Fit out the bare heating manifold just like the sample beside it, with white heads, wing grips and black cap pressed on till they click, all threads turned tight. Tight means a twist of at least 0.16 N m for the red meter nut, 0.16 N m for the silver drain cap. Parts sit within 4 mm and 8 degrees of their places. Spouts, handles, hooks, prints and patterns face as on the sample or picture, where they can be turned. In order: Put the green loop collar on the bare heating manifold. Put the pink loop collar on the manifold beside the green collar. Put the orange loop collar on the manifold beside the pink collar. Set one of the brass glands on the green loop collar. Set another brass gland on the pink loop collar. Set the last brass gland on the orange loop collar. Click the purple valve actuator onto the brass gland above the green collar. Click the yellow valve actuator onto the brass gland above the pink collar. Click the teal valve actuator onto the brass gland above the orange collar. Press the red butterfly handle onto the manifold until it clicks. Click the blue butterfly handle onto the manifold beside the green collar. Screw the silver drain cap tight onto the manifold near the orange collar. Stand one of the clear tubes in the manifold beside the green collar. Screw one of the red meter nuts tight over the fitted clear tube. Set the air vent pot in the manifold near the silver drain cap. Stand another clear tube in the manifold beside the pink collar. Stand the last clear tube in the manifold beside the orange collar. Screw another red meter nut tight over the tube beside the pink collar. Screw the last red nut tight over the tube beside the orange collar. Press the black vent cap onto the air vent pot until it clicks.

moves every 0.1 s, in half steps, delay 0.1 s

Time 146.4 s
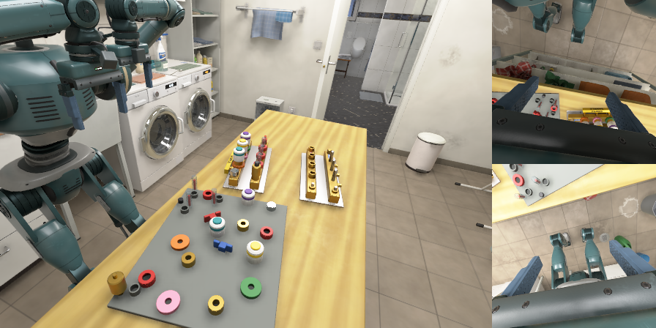C531 R416565393500600500459500409110e374522332 L414563448500600499541501591110e428510522

hold
B500501498
B500503492
B500506483
B499509474
B499512465
B499515457
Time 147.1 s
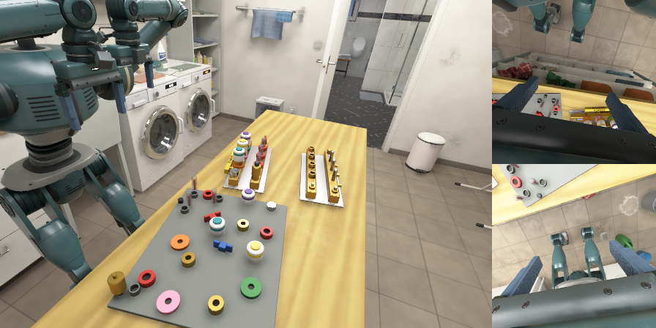C531 R414565392500600500455500411110e370522333 L415563447500600499545501589110e432510520

B499518450
B499521443
B499523437
B500524431
B500526426
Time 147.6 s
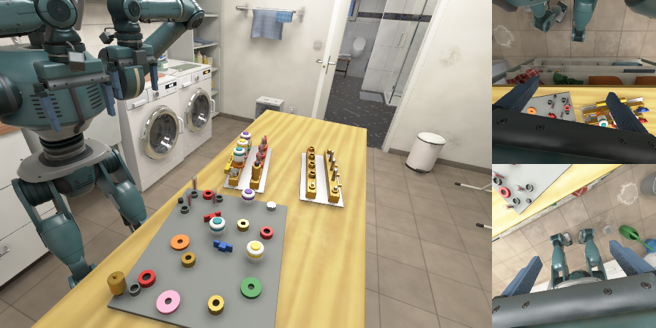C531 R407565389500600500439500421110e352522339 L419563443500600499561501579110e449510511

B500528422
B499529419
B499530416
B500530415
B500530414
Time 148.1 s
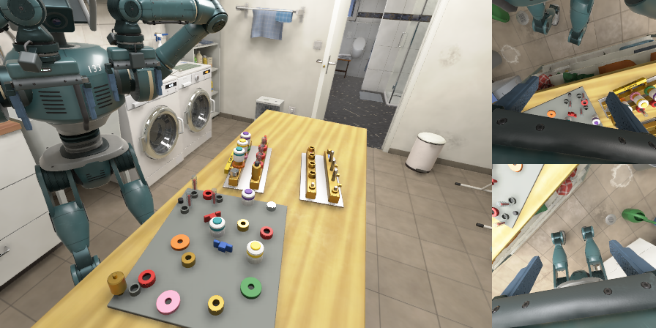C531 R396565386500600500419500441110e329522354 L422563434500600499581501559110e470510491

B500530415
B499530416
B500529418
B500528422
B500526426
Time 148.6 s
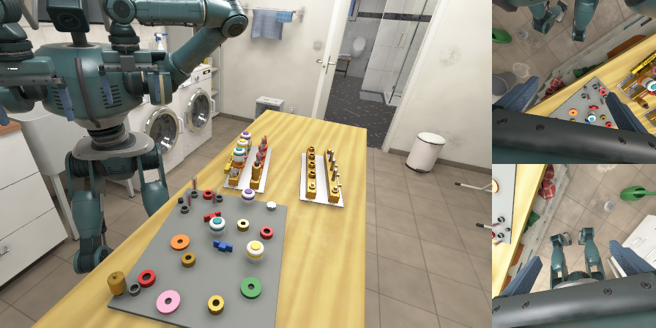C531 R383565386500600500405500469110e310522376 L423563424500600499595501531110e486510464

B499525430
B499523435
B499520442
B499518449
B499515456
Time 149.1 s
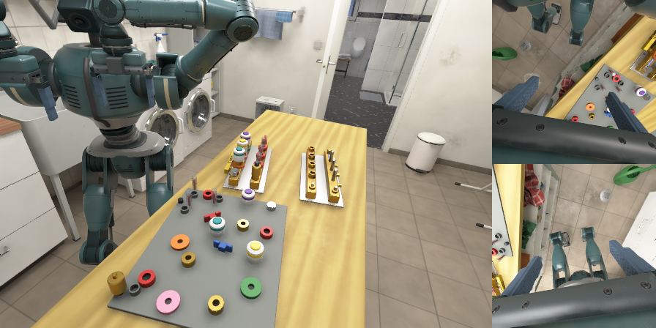C531 R374565389500600500400500493110e300522398 L421563416499600499600501507110e493510439

B499513464
B500510472
B500507481
B500503490
hold
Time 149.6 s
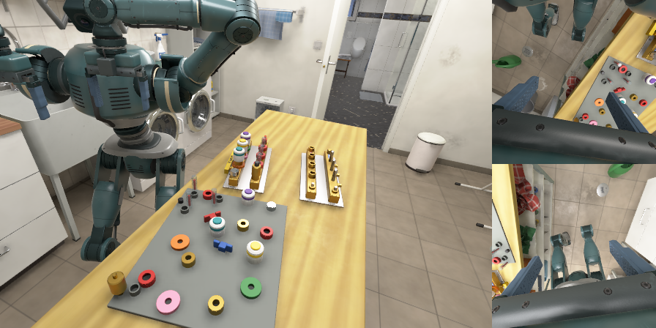C531 R369565391500600500400500505110e297522409 L420563412499600499600501495110e494510426

hold
hold
hold
E507500
E526499
E556498
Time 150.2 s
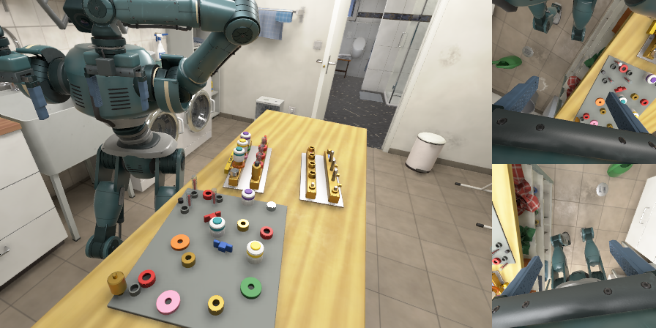C531 R369565391500600500400500506110e297522409 L420563412499600499600501494110e493510426

E589496
E619495
E642494
E655493
E657493
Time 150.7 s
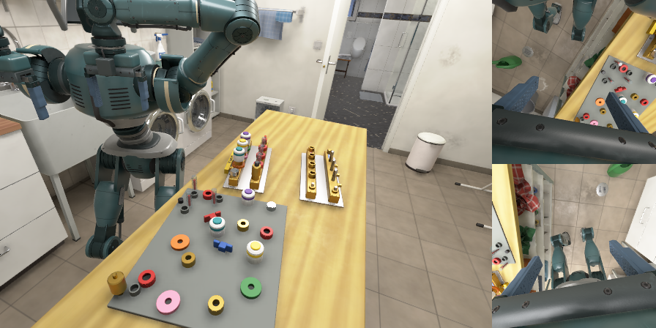C531 R369565391500600500400500506110e297522409 L420563412499600499600501494110e493510426

E649494
E630495
E602496
E567497
hold
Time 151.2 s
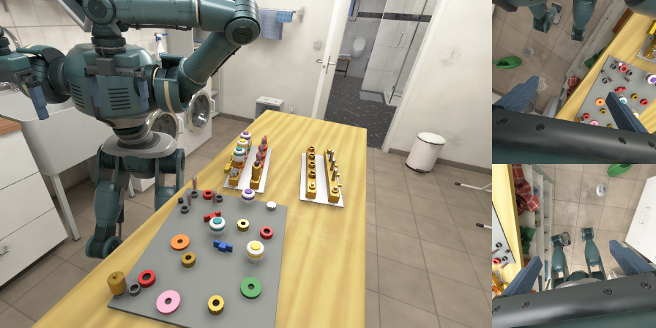C531 R369565391500600500400500506110e297522409 L420563412499600499600501494110e493510426

hold
hold
hold
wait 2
L500498500
L502492499
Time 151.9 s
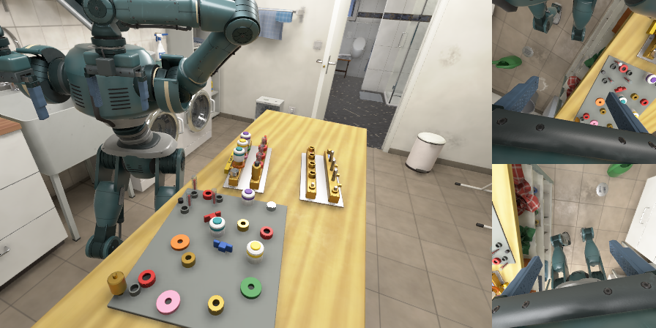C531 R369565391500600500400500506110e297522409 L420563412499600499600501494110e493510426

L507488494500498500500
L521496479500494500500
L540510464500488500460
L558526448500486500460
L572536438500486500460e544548510
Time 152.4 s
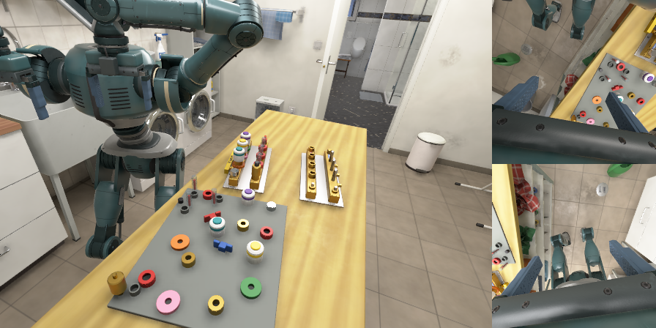C531 R369565391500600500400500506110e297522409 L424562408499600499600501499109e497513426

L578544432500486500460
L580546430499486498466
L578548430499486498500
L578550430499486498500
L578552430499486498500e523540508
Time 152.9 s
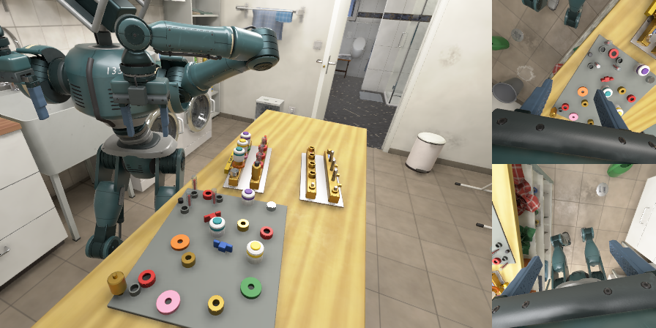C531 R369565391500600500400500506110e297522409 L443573391499600500599501511064e508527428

L578552432499486498500e519534507
L576550431499486498500e513530501
L576552431498486499500e510526499
L576554431498486499500
L575554433500486500500
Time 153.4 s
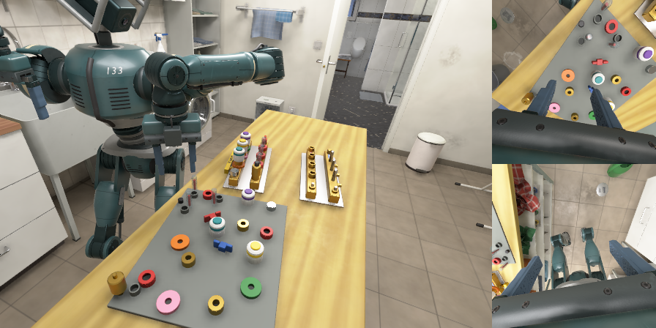C531 R369565391500600500400500506110e297522409 L463586373500600500597500524057e512536429

L575554433500486500500
L574554431498488499500e495526476
L574554431498488499500
L572556432498486499500
L570558432498486499500
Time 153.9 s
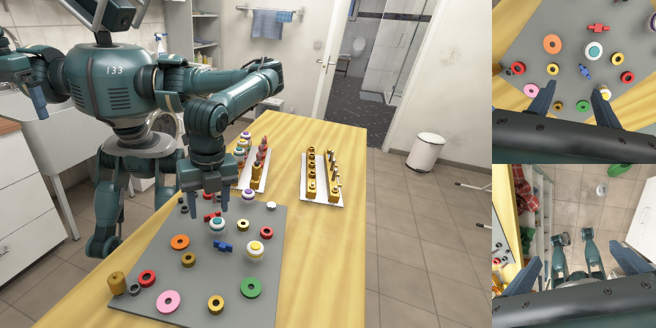C531 R369565391500600500400500506110e297522409 L483601356499600501593500536057e511543424

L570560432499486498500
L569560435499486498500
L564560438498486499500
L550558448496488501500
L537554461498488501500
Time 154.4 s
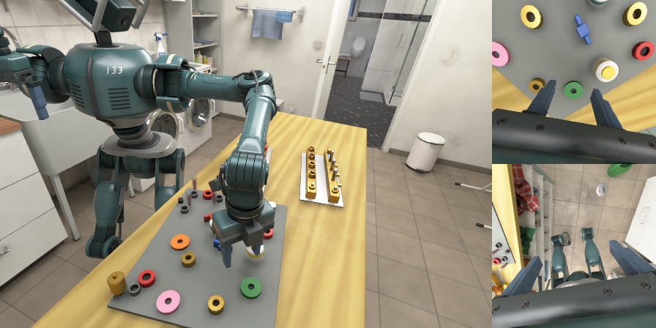C531 R369565391500600500400500506110e297522409 L501616339500600501588499548057e505549412

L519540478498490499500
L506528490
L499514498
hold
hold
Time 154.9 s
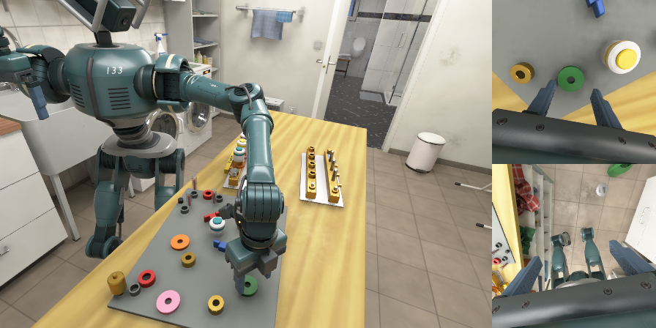C531 R369565391500600500400500506110e297522409 L506626334500600500584500554057e500555407

hold
L500488500500500500533
L500476500
L499454498
L499436498
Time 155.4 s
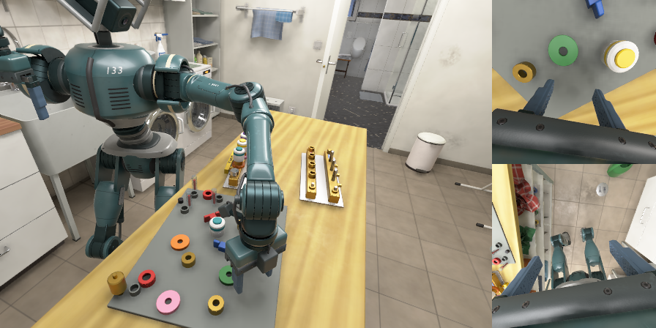C531 R369565391500600500400500506110e297522409 L506624334500600500584500554068e501554407

L500420500e499462502
L500416500
L500424500
L500440500500498500500
L500460500
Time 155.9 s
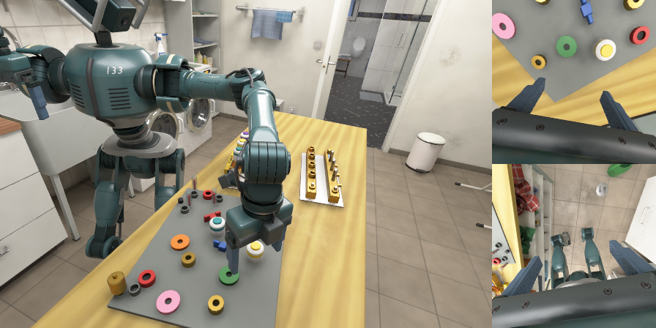C531 R369565391500600500400500506110e297522409 L506605334500600499585500553090e500545409

L500474500
hold
hold
hold
hold
hold
